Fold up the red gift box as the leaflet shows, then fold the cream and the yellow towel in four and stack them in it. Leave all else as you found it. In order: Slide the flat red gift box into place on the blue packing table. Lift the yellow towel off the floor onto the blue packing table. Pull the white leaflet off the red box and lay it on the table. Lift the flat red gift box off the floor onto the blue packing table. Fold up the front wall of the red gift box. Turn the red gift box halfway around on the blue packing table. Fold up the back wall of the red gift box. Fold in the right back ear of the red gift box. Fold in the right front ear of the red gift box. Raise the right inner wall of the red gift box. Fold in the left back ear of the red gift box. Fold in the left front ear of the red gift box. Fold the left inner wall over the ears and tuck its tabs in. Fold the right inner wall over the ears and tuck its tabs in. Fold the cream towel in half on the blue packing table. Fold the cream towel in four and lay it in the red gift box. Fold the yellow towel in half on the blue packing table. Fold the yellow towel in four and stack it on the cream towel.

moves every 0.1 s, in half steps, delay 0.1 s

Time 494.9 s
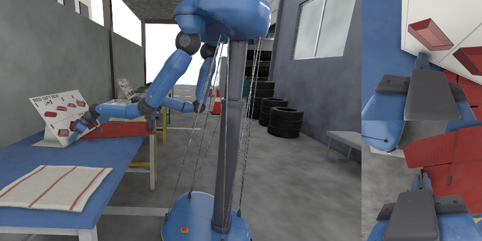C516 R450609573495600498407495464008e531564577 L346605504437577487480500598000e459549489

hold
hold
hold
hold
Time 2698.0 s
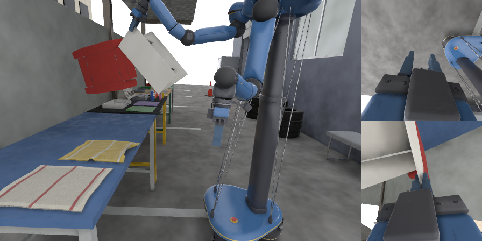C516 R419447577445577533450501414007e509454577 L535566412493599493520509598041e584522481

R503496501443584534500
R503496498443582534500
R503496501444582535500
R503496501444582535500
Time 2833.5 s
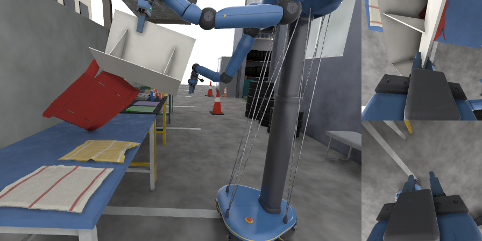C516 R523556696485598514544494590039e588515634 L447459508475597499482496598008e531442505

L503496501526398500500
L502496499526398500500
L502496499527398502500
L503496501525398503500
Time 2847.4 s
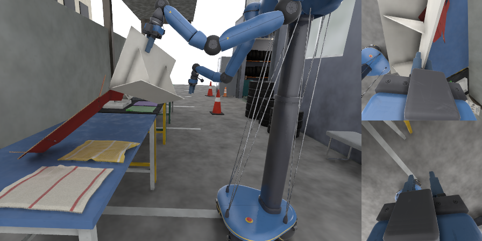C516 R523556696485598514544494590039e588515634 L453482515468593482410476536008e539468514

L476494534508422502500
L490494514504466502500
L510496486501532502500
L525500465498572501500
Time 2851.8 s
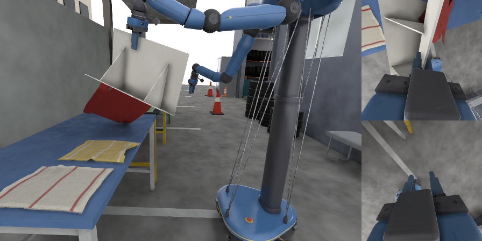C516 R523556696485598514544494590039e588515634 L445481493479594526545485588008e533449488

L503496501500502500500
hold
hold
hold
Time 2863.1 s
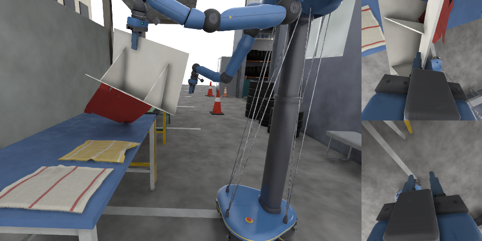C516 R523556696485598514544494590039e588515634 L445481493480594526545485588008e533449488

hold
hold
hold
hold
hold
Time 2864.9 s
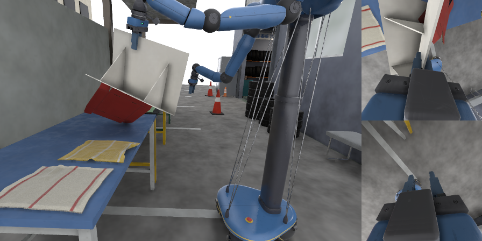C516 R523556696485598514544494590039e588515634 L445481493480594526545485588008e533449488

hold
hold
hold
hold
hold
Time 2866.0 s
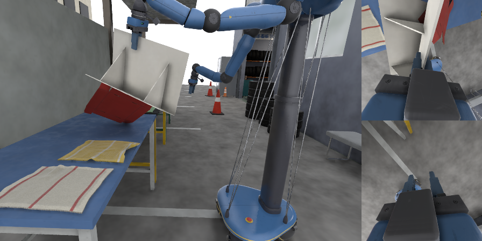C516 R523556696485598514544494590039e588515634 L445481493480594526545485588008e533449488

hold
hold
hold
hold
hold
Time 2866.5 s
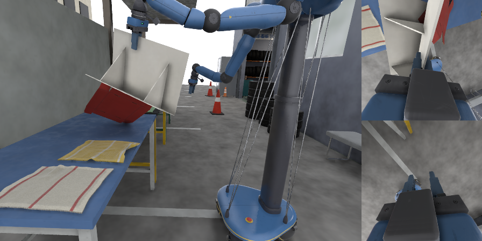C516 R523556696485598514544494590039e588515634 L445481493480594526545485588008e533449488

hold
hold
hold
hold
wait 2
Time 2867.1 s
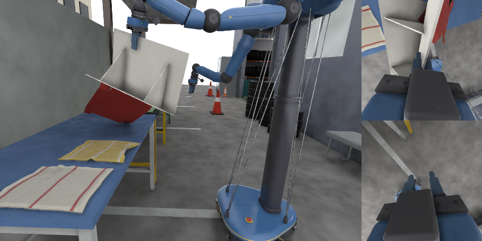C516 R523556696485598514544494590039e588515634 L445481493480594526545485588008e533449488

hold
hold
hold
B498500500
B493500500
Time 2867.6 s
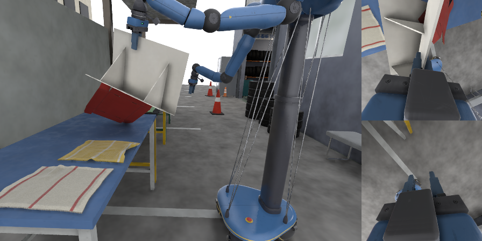C516 R523556696485598514544494590039e589515634 L445481493480594526545485588008e533449488

B485500500
B476500500
B469500500
L514488500501502502500 B462500500
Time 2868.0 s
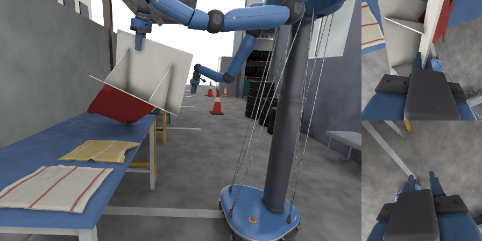C516 R529557696486598514544494590039e594515635 L451482494480594526545485588008e539449488

B456500500
L507494500500500500500 B450500500
B446500500
B441500500
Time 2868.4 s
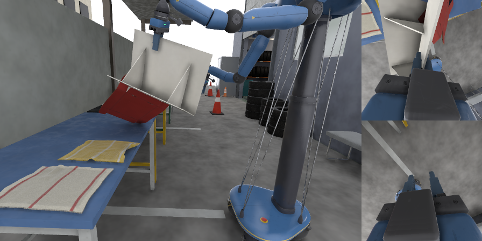C516 R554556697486598514544494590039e620515636 L476481495480594527546485588008e564448489

L504494500 B437500500
B434500500
B432500500
B431500500
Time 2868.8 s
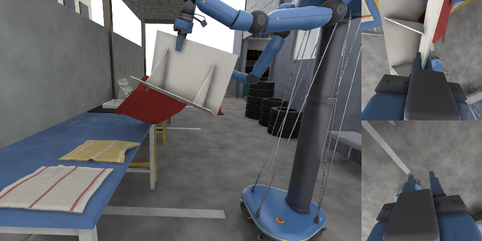C516 R583556698485598514544494590039e649515637 L505481496480594527546485588008e593448490

B430500500
B431500500
B432500500
B433500500
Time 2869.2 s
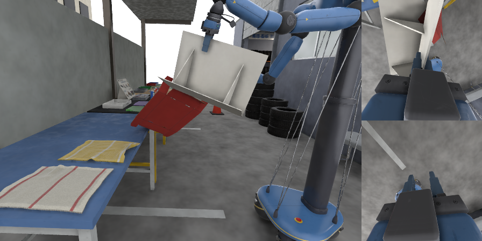C516 R614556700485598514544494590039e680515638 L536481497480594526546485588008e624448491

B436500500
B440500500
B444500500
B448500500
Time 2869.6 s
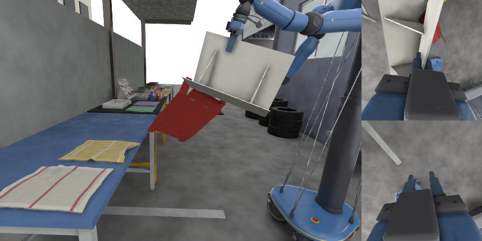C516 R642556701485598514544494590039e707515639 L564480498480594526546485588008e651448492

L496500500503500501500 B455500500
B461500500
L494500499501500502500 B468500500
B474500500
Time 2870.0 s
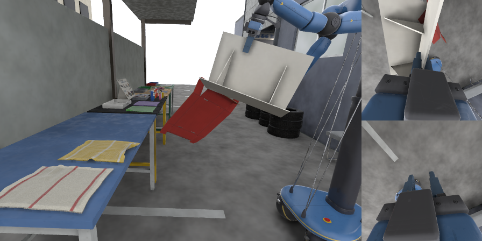C516 R658556701485598514544494590039e721515639 L580480498480594527546485588008e666448492

B482500500
B489500500
hold
hold
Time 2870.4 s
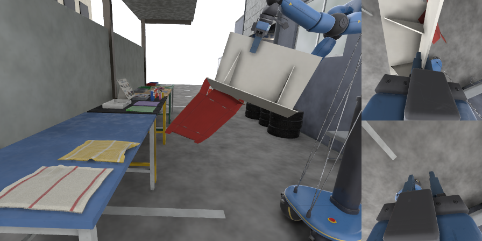C516 R665556701485598514544494590039e730515640 L587480499480594527546485588008e675448493

B500500500
hold
L504496500
L509496499500498500500
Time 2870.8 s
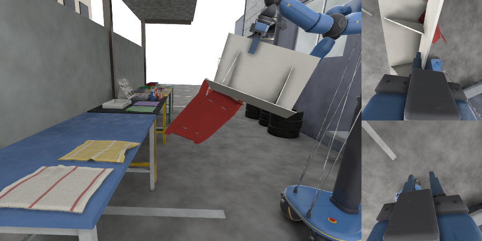C516 R664556701486598514544494590039e730515640 L586481499480594527546485588008e674449493

L510502501499496498500
L509510499498492497500
L506518498498490497500
L508524497497488495500
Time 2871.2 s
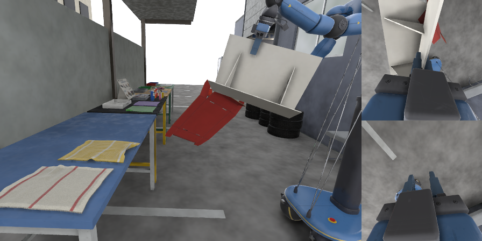C516 R665556701485598514544494590039e730515640 L588484498481595524540486590008e675452494

L512526497494486494500
L515526498494484494500
L516524499494484494500
L516526499496484493500
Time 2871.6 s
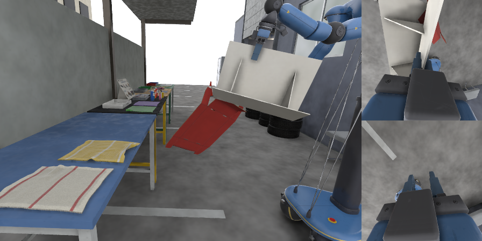C516 R664556701485598514544494590039e730515640 L590490498483597517528489595008e676458496

L516526499496484493500
L515528498495484492500
L512526497493484493500
L512528497493484493500
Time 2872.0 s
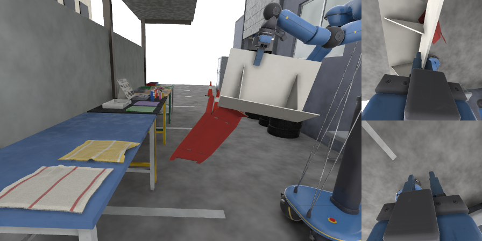C516 R665556701485598514544494590039e730515640 L593496497487598511517491598008e677461497

L515526498493484493500
L516526499496484493500
L516526499496484493500
L513522499494486494500
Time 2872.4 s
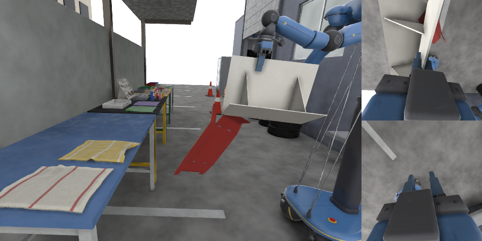C516 R665556701485598514544494590039e730515640 L596503497491599505504495600008e678465499

L511518498494490494500
L509514499497492495500
L506508498498494497500
L504502500
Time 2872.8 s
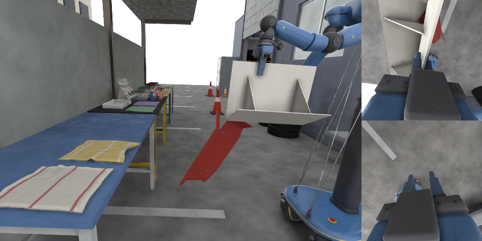C516 R665556701485598514544494590039e730515640 L598508496495600500495499600008e679467500

hold
L503496501500500500500
hold
hold
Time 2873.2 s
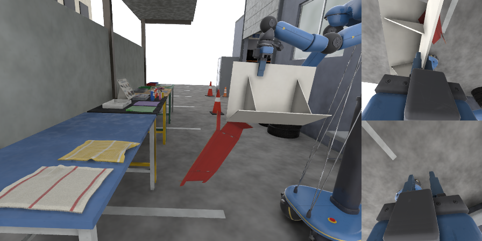C516 R665556701485598514544494590039e730515640 L598508496495600500495500600008e679467500

hold
hold
hold
hold
hold
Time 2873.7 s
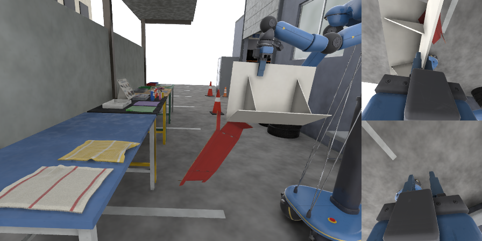C516 R665556701485598514544494590039e730515640 L598508496495600500495500600008e679467500

hold
hold
hold
hold
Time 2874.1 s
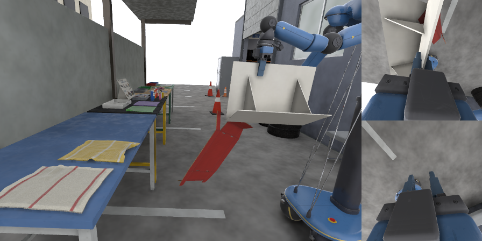C516 R665556701485598514544494590039e730515640 L598508496495600500495500600008e679467500

L505492518522500501500
L506486539549500502500
L504478552573502503500
L501472558581504505500
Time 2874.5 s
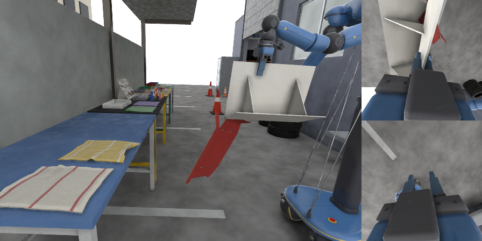C516 R665556702485598514544494590039e730515640 L598506502494596526495474596008e680467494

L500486519527502502500
L501510464450498499500
L503516437408496497500
L507508432404494494500
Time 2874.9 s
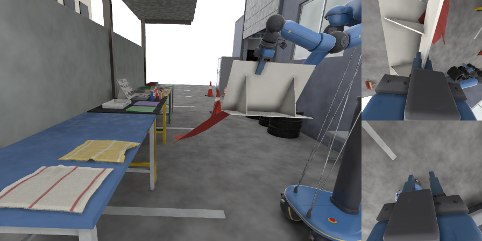C516 R665556701485598514544494590039e730515640 L598506501493597523496476597008e680468498

L507492429403494493500
L508476426404494494500
L507472444429496496500
L502496499504500500500
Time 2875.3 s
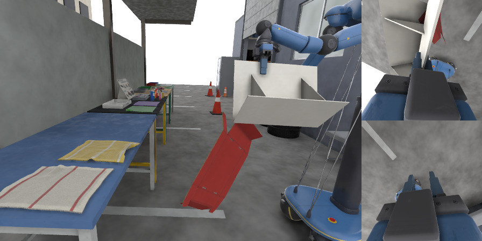C516 R665556702485598514544494590039e730515640 L599504486497588452491547588008e680468510

L498518549572504502500
L498514568598506504500
L497500573597506507500
L498486575594506507500
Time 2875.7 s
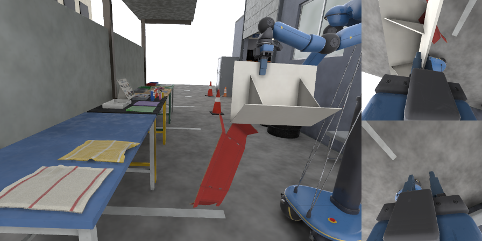C516 R665556701485598514544494590039e730515640 L599507496495600502494497600008e679468498

L499472574593506505500
L501480535544502503500
L501506476464496499500
L504518438412494496500
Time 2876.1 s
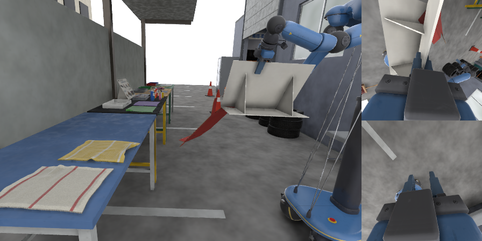C516 R665556701485598514544494590039e730515640 L598504506493589544497455589008e680468494

L506510430404496494500
L506496427403496493500
L508480426404494494500
L508472438419494495500
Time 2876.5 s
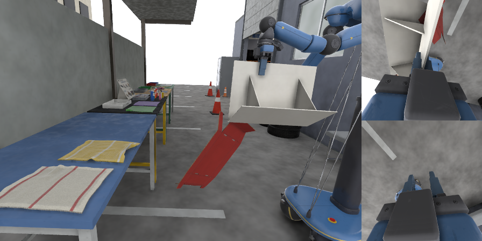C516 R665556702485598514544494590039e730515640 L599506490496595470493529595008e680468508

L504492491489500498500
L499516543562504501500
L497518566595506504500
L496504571597506507500
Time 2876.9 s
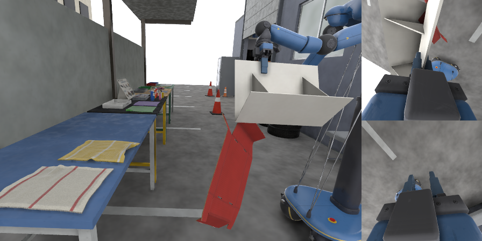C516 R665556702485598514544494590039e730515640 L599506492497598479493521597008e679467503

L497488573597506507500
L499474574596506506500
L502478544559502503500
L501502487478498499500
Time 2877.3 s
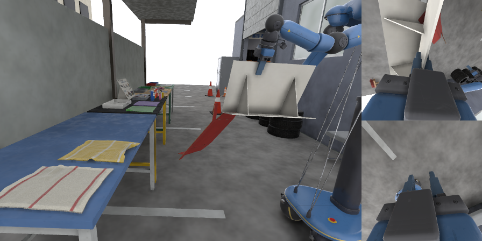C516 R665556701485598514544494590039e730515640 L599504507494587549497451587008e680467491

L502518444420496496500
L504510431404494494500
L507500429403494493500
L506484427404494494500
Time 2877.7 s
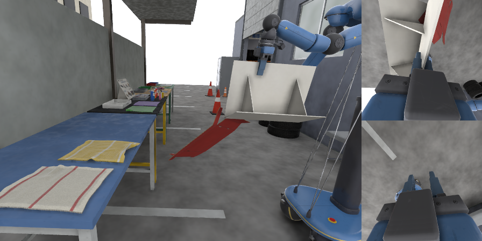C516 R665556702485598514544494590039e730515640 L599507495495600493493507600008e679468504

L508472431410496493500
L505486478472500497500
L499512536550504501500
L497520563592504503500
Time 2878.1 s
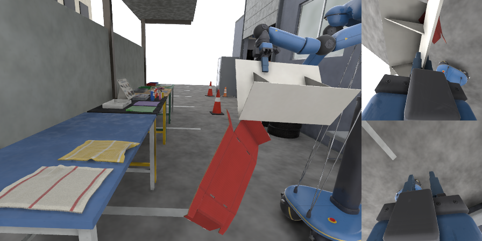C516 R664556702485598514544494590039e730515640 L599505487497590457492542590008e679468507

L497508570596506506500
L497492573596506506500
L499478574596506506500
L500474557574502505500
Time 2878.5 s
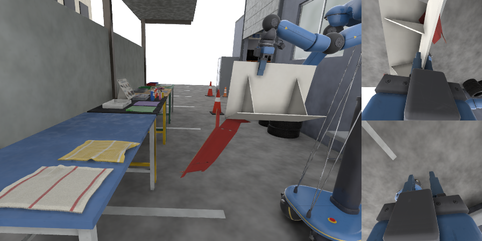C516 R665556701485598514544494590039e730515640 L598506503494595531496468595008e680467493

L502494506506498501500
L503514463447496498500
L503514456434498497500
L505510464447498495500
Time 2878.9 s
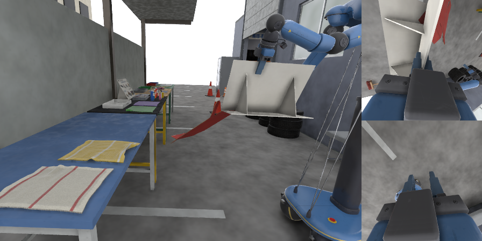C516 R665556701485598514544494590039e730515640 L598506502493596526495474596008e680468497

L503502472462498496500
L503500479476498496500
L502498489490500499500
hold
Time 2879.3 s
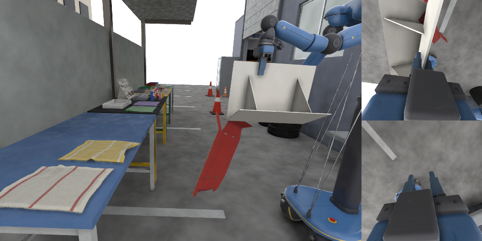C516 R665556702485598514544494590039e730515640 L599507496495600499494500600008e679468501

L502496499
hold
hold
hold
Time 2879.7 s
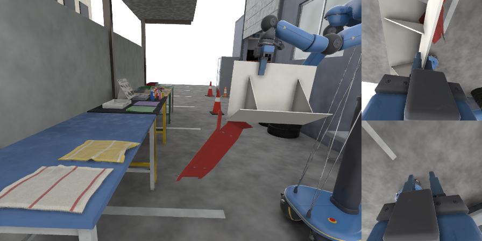C516 R665556701485598514544494590039e730515640 L599507496495600500494500600008e679468500

hold
hold
hold
hold
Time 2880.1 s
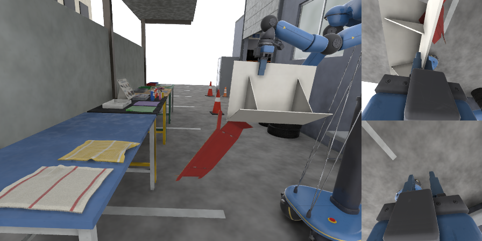C516 R665556701485598514544494590039e730515640 L599507496495600499494500600008e679468500

hold
hold
hold
hold
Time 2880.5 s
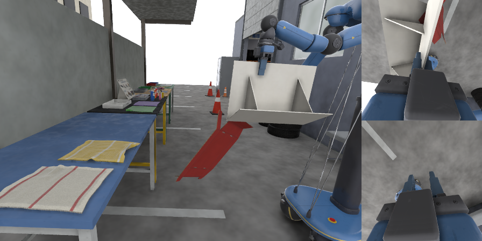C516 R665556701485598514544494590039e730515640 L599507496495600499494500600008e679468500

hold
hold
hold
hold
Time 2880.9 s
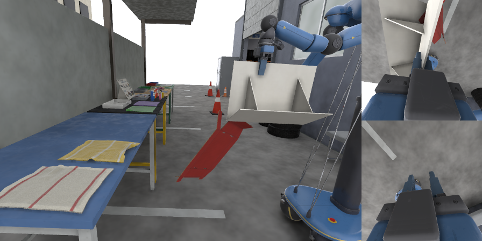C516 R665556701485598514544494590039e730515640 L599507496495600499494500600008e679468500

hold
L502498503503500501500
L500498519524500501500
L499494536547502503500
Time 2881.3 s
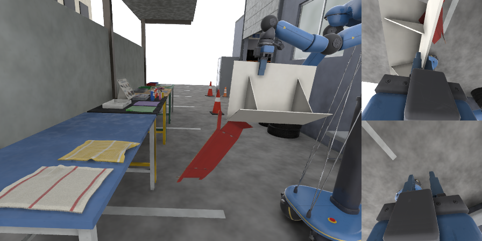C516 R665556701485598514544494590039e730515640 L599507497494600503494497600008e680468499

L500484552570504503500
L500474559583506504500
L502486518530502502500
L503510463450496499500
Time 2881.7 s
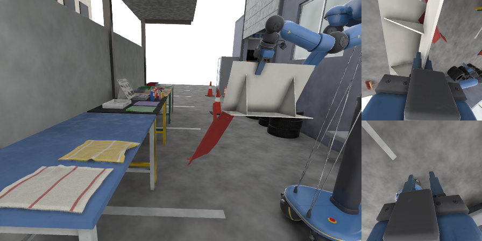C516 R665556701485598514544494590039e730515640 L599504508494585552498448586008e680467491

L503516437408494497500
L507506432404494494500
L507492429403494493500
L508478426403494493500
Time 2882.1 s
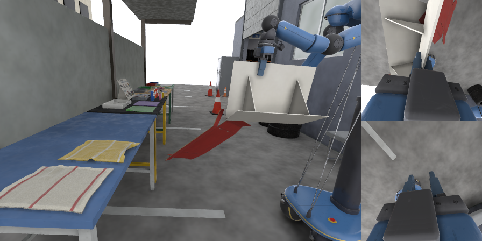C516 R665556702485598514544494590039e730515640 L599507494494599486493514599008e680469505

L506474446430496494500
L503496501504502500500
L499516548572504502500
L498514568596506506500
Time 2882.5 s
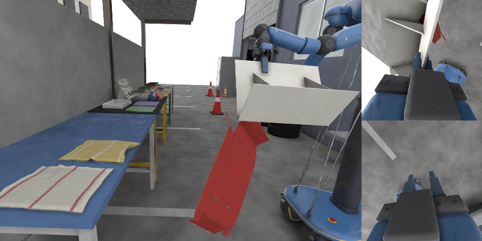C516 R664556702485598514544494590039e730515640 L599505487497590456492544590008e680468509

L497500573595506508500
L498486575596506506500
L499472574595506504500
L500480533542502502500
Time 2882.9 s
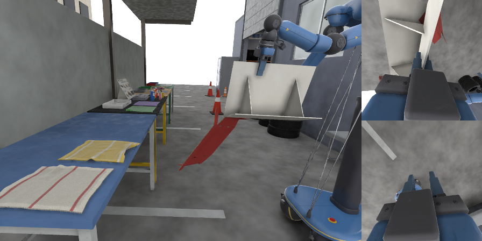C516 R665556701485598514544494590039e730515640 L599506505494592539497461592008e680467492

L501506476464496499500
L502518440415494497500
L506510430404496494500
L508496426403496493500
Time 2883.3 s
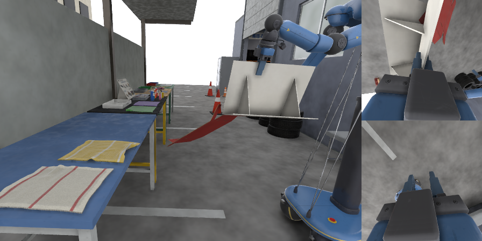C516 R665556701485598514544494590039e730515640 L598507498493599509495491599008e680468501

L509480428404494494500
L506474439419494495500
L502492489487500499500
L501516542562504501500
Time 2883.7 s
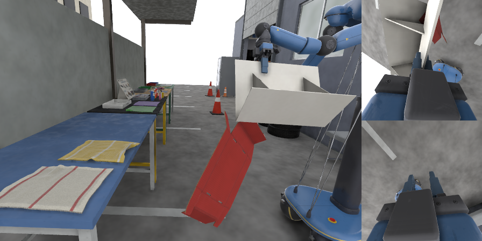C516 R665556702485598514544494590039e730515640 L599504485497585448492552585008e680468509

L500518567595506504500
L497504573596506506500
L497490573596506506500
L499476574598506504500
